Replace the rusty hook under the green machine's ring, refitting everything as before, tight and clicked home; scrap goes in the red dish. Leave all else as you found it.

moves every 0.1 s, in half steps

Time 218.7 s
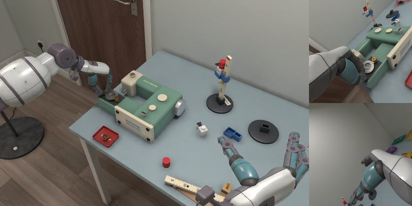C546 R550621333511515598599486491119t521486652i530630654m506630655e583698235 L438706467502600502415503448005t528460653i534433655m508436652e339664371

hold
L501494498t499500500i500499500m500499500
L500492500t499500500m500499500
L500484500t499502500i499497500m500497500
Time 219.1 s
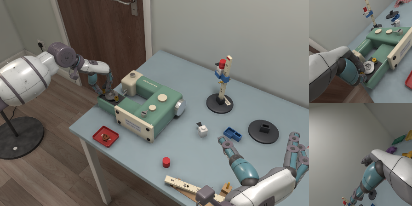C546 R550621333511515598599486491119t521486652i530630654m506630655e583698235 L438704467502600502415503448009t528462653i534431655m508434653e339664371

L500476500t497506500i499492500m500490501
L500472500t496508500i500488500m500486501
L500474500t496504500
L500484500t497500500m501494501
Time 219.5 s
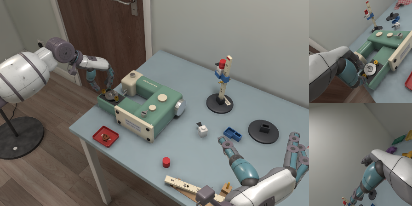C546 R550621333511515598599486491119t521486652i530630654m506630655e583698235 L438699467502600502415503448028t524468653i533419655m508421654e340663371

Lt498498500m501497501
Lt498497500
Lm500499500
hold
L500500500500496500500
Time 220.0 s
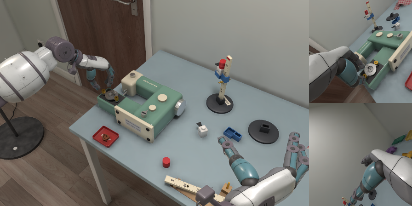C546 R550621333511515598599486491119t521486652i530630654m506630655e583698235 L438699467502600502415503448026t521465653i533418655m509419654e340662372

L500502500500488500500
L500502500500480500500
L498504499500474500500
L498504499500468500500e486488495
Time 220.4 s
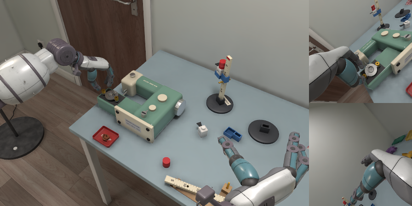C546 R550621333511515598599486491119t521486652i530630654m506630655e583698235 L438700467502600502424503435026t521465653i533418655m509419654e338662371

L498506499500464500500
L500506500500464500500
L501506498500466500500
L500506500500466500500
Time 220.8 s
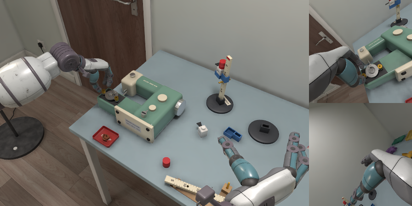C546 R550621333511515598599486491119t521486652i530630654m506630655e583698235 L438701467502600502440503420026t521465653i533418655m509419654e337661370

L498506499500464500500
L498508499500466500500
L500506500502468501500
L501508498502474501500
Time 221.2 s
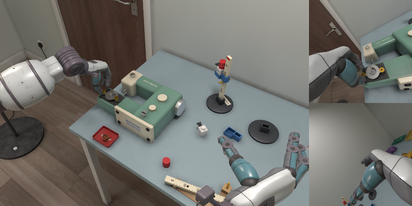C546 R550621333511515598599486491119t521486652i530630654m506630655e583698235 L438702467501600503464503407026t521465653i533418655m509419654e337661370

L501510498500482500500
L500516500499490502500
L500520500
L500516500
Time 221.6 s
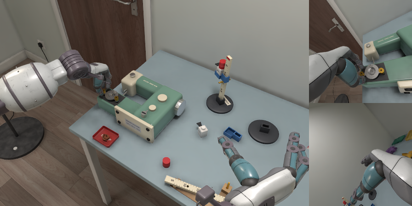C546 R550621333511515598599486491119t521486652i530630654m506630655e583698235 L438705467500600503470503405026t521465653i533418655m509419654e338661371

hold
hold
Lt500498500i500504499m500501500
Lt500495500i500507499m500505500
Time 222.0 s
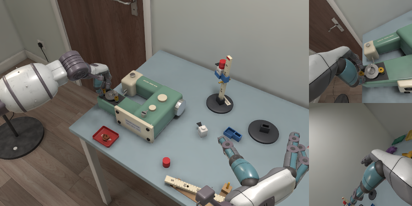C546 R550621333511515598599486491119t521486652i530630654m506630655e583698235 L438706467500600503470503405025t521465653i533419655m509419654e338662371

Lt500495500i500506500
Lt500495500i500504500m500505500
Lt500498500i500505500m500505500
Lt500501500i500505500m500505500
